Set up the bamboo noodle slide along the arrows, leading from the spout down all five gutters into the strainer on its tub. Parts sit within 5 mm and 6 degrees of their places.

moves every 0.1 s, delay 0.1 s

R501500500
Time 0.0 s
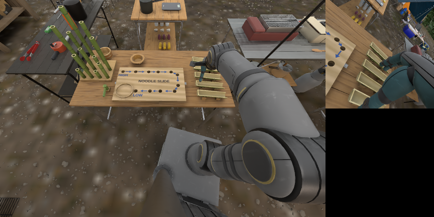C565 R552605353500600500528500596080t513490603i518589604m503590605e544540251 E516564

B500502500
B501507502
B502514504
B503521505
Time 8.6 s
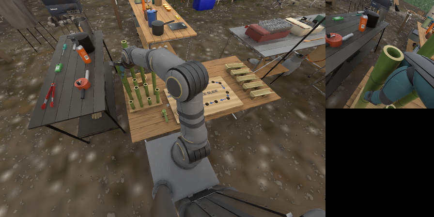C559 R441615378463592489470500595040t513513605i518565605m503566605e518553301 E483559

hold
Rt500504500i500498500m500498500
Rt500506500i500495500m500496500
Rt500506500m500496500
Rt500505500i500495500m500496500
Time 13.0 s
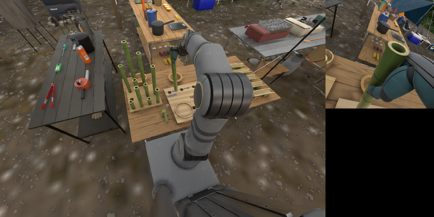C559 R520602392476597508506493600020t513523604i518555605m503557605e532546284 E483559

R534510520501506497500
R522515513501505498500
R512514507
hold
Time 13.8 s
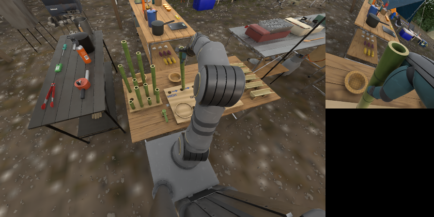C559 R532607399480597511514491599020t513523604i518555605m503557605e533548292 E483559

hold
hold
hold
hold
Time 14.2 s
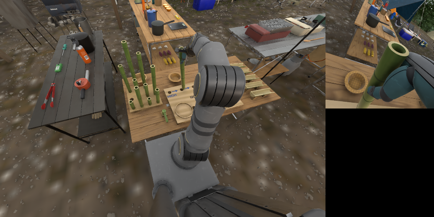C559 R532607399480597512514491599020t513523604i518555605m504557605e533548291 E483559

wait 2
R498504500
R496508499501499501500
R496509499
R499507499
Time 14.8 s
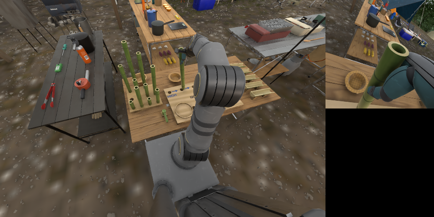C559 R531609399479597512514491599020t513523604i518555605m504557605e533548291 E483559

R501504500499500503500
R501502500498500506500
R501502501
R502502501499500504500
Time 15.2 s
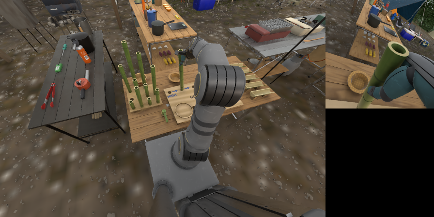C559 R531611399476596511513492599020t513523604i518555605m504557605e534548292 E483559

R507501503499500503500
R514500505499500505500
R521499507498500507500
R525499507498500509500
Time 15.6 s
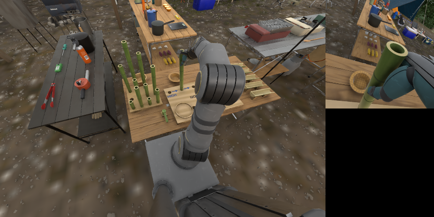C559 R533611399472595510514494599020t512523604i518555605m504557605e535549294 E483559

R525500508498500508500
R521503507498500507500
R514508505498500505500t502515496
R507511502
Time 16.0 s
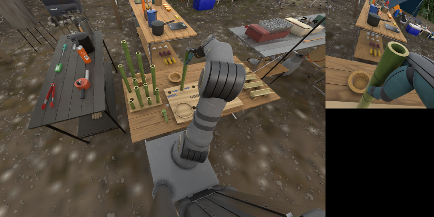C559 R540611401463593508514497599020t512523604i518555605m504557605e538551298 E483559

R503511501
R501509500
hold
hold
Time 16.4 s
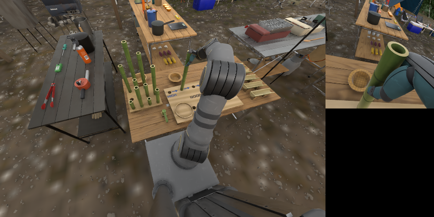C559 R542615402460592506514499599020t513523604i518555605m504557605e540552300 E483559

hold
Rt502511497i499493498m500496499
Rt501504499i500497499m500499499
Rt500499500i500501500m500501500
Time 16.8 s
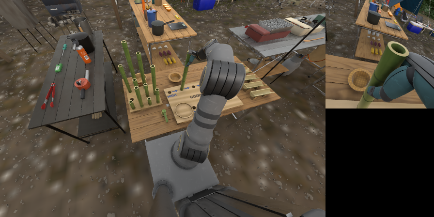C559 R542615402460592506514499599020t513523604i518555605m504557605e540552301 E483559

Ri500501500
Rt500498500i500502500m500502500
Rt500498500i500502500m500503500
Rt500493500i500506500m500506500
Rt500492500i500507500m500506501
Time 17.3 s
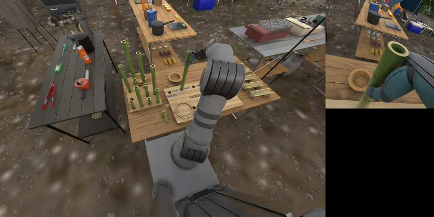C559 R542615402460592506514499599026t513520604i518558605m504560604e540552301 E483559

Rt500494500i500506500
hold
hold
hold
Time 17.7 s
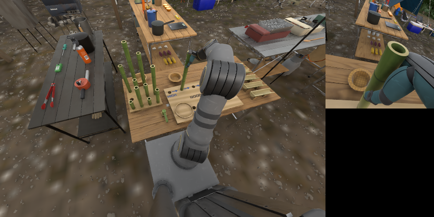C559 R542615402460592506514499599039t513514604i518565605m504565605e540552300 E483559

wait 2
R501490500
R503479500
R503467500
R503460500
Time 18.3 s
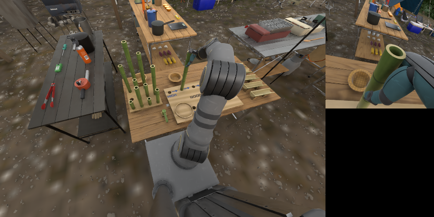C559 R542614402460592506514499599039t513513604i518565605m504565605e539552300 E483559

R509460500
R516465500
R517469500
R511471500
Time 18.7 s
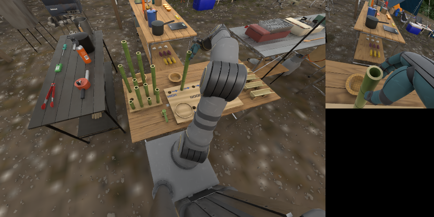C559 R544601402460592506514499599039t513513604i518565605m504566605e539551299 E483559

R497474500
R482478501
R464485503
R450492504
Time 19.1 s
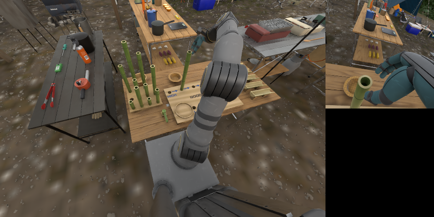C559 R546591402460592506514499599039t513513604i518565605m504566605e539551298 E483559

R439499504
R433504504
R430506503
R429505501499500499500
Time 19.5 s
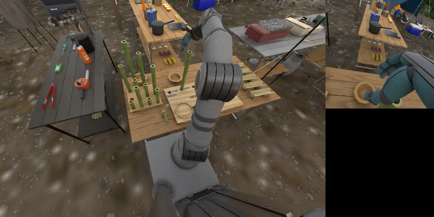C559 R527590403460592506514499599039t513513604i518565605m504566605e534550296 E483559

R429503501
R429500502
R429496504
R429493505
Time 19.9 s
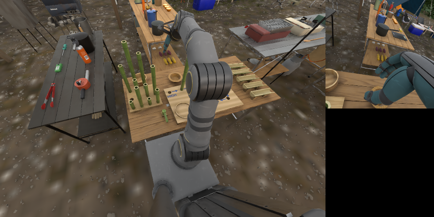C559 R503591404461592505514500599039t513513604i518565605m504566605e529550297 E483559

R431492506
R434493507
R443497507
R453503506
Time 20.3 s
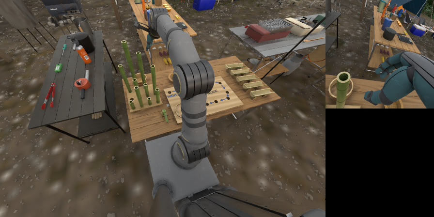C559 R479589406462592505514500599039t513513604i518565605m504566605e521554303 E483559

R468510505
R481515503
R492513502
hold
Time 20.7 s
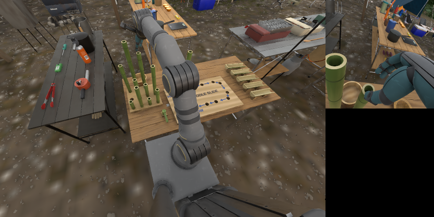C559 R466591407462592505514500599039t513513604i518565605m504566605e515558307 E483559

hold
hold
hold
hold
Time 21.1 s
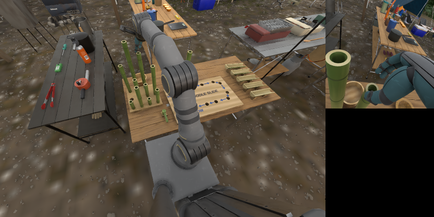C559 R466593407461592506514500599039t513513604i518565605m504566605e515558307 E483559

hold
hold
R502499500
hold
hold
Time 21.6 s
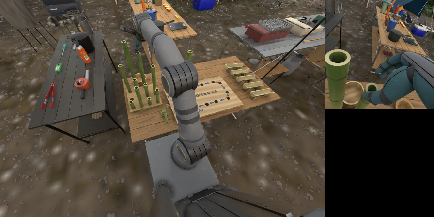C559 R466593407461592506514500599039t513513604i518565605m504566605e515558307 E483559

hold
R502511500500501500500
R503523500
R503539500
R502550500
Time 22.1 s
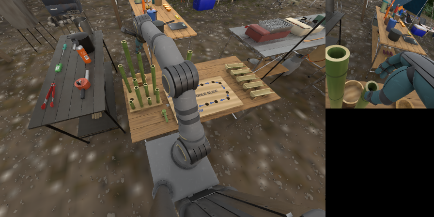C559 R466596407461592506515500599039t513513604i518565605m504566605e515558307 E483559

R501553500
R500550500
R499539500
R498528500
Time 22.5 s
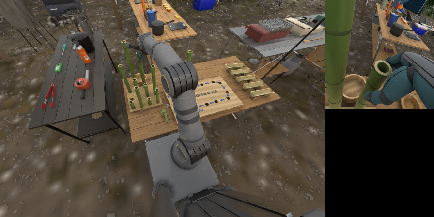C559 R467613407461592506515500599039t513513604i518565605m504566605e515558307 E483559

R499516500
hold
hold
Rt500504500i500497500m500497500
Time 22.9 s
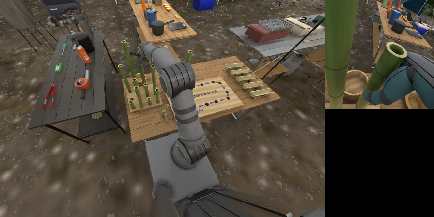C559 R466620407461592506515500599039t513513604i518565605m504566605e514560308 E483559

Rt500506500i500495500m500495500
Rm500495500
Rt500505500i500495500m500495500
Rt500504500i500495500m500495500
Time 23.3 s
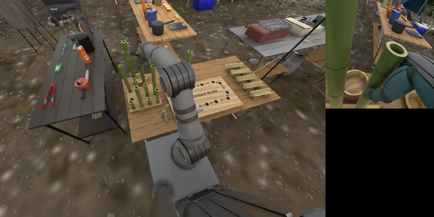C559 R466620407461592506515500599030t513518604i518561605m504561605e514560308 E483559

Rt500504500i500495500m500495500
Rt500504500i500495500m500495500
Rt500499500i500501500m500497500
Rt500506498i499497499m500498499
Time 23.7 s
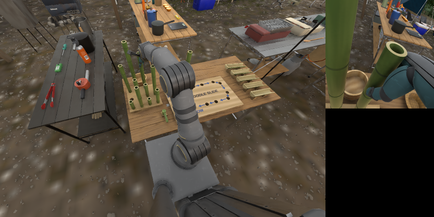C559 R466620407461592506515500599023t513520605i518556606m504556606e514560308 E483559

Rt501513497i499493498m500497498
Rt501518495i499489497m500496498
Rm500495498
Rm500494498
Ri500489497
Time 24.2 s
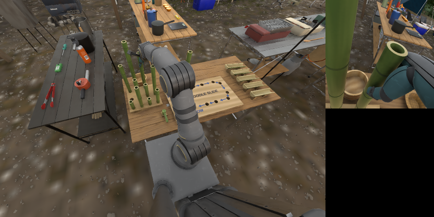C559 R466620407461592506515500599021t513522604i518556605m503556605e514560308 E483559

hold
hold
R500491501
R500481501
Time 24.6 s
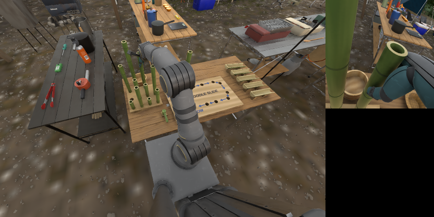C559 R466620407461592506515500599021t513522604i518556605m503556605e514560308 E483559

R502472501
R506468501
R514469503500501499500
R524472506501502498500
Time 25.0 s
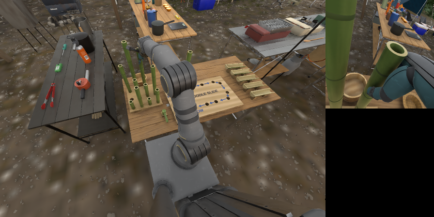C559 R467613408461592506515500599021t513522604i518556605m503556605e515559307 E483559

R539477510501502497500
R552482513501502497500
R561487514501502497500
R566490515502503497500
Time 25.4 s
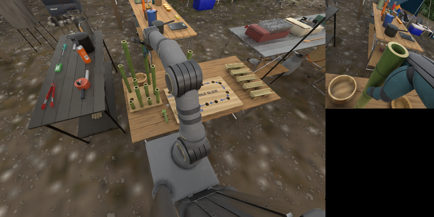C559 R478605410464593508517499599021t513522604i518556605m503556605e518557307 E483559

R568493515501503497500
R568494515501503497500
R568494515501502497500
R568495515502502496500
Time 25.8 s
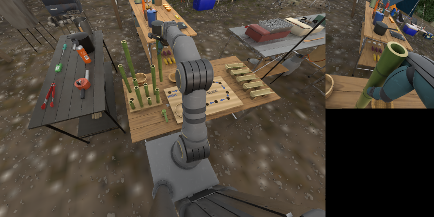C559 R500602416468594510520497598021t513522604i518556605m503556605e525556307 E483559

R568496515502503496500
R568497514
R569497511501503497500
R568498508501503497500
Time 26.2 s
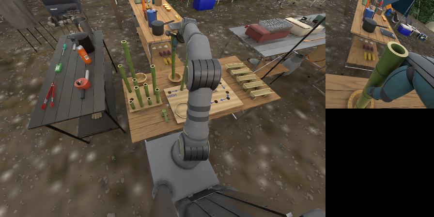C559 R523601421472595513523494597021t513522604i518556605m503556605e532558310 E483559

R563499501501503496500
R557502493501502497500
R548505482501502497500
R541509472502503497500
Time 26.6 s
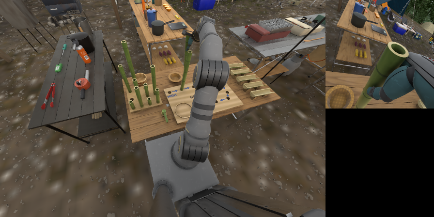C559 R545601422476596514525492596021t513522604i518556605m503556605e539559312 E483559

R531515466501503496500
R522519465
R514522473500502497500
R508521483
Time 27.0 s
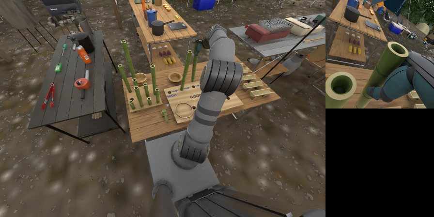C559 R557605412479596517528490596021t513522604i518556605m503556605e541554304 E483559

R503515492
R501508497
hold
hold
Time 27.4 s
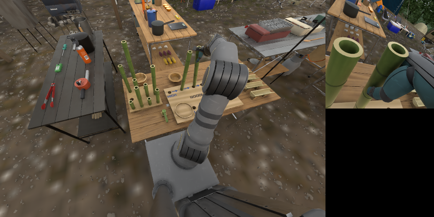C559 R559611408481597517529489595021t513522604i518556605m503556605e541553300 E483559

hold
hold
hold
R499499500
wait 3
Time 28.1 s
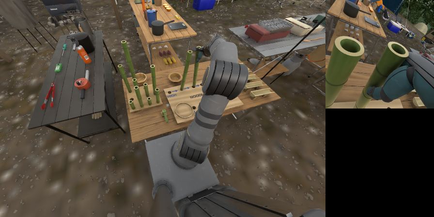C559 R559611407481597517529489595021t513522604i518556605m503556605e541552300 E483559

R500503500501500499500
R499507499501500498500
R499508499
R500507499
